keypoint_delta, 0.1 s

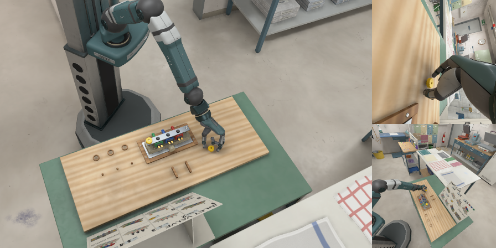R 211 1230 678, -10 85 -52, 97 -4 -26, 24, tips 15 20 124, 15 74 125, 6 43 75. Base. Camera 1264, 7 84 54, 100 -8 0

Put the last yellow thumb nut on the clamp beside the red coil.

R500501500505499499496499502t500503500i500498500m500500500 B500500500
